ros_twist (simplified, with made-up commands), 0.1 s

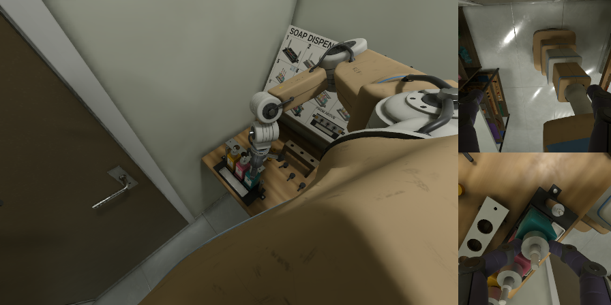R 253 -334 989, 0 0 -100, -54 84 0, 27, tips 0 -21 145, 0 22 146. L 332 229 1364, -18 0 -98, 0 -100 0, 126, tips 0 75 146, 0 -74 147. Base. Head -40 55. Camera 71 -48 1583, 44 -37 -82, -64 -77 0

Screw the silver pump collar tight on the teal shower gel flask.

right_twist: {linear: {x: 0.004, y: -0.004, z: -0.006}, angular: {x: 0.00, y: 0.00, z: 0.00}}
right_gripper: {position: 0.030}
right_thumb: {thumb_x: 0.000, thumb_y: -0.023, thumb_z: 0.002}
right_index: {index_x: 0.000, index_y: 0.023, index_z: 0.002}
left_twist: {linear: {x: 0.000, y: 0.000, z: 0.000}, angular: {x: 0.00, y: 0.00, z: 0.00}}
left_gripper: {position: 0.126}
left_thumb: {thumb_x: 0.000, thumb_y: 0.000, thumb_z: 0.000}
left_index: {index_x: 0.000, index_y: 0.000, index_z: 0.000}
cmd_vel: {linear: {x: 0.000, y: 0.000}, angular: {z: 0.00}}
head: {pan: 0.00, tilt: 0.00}
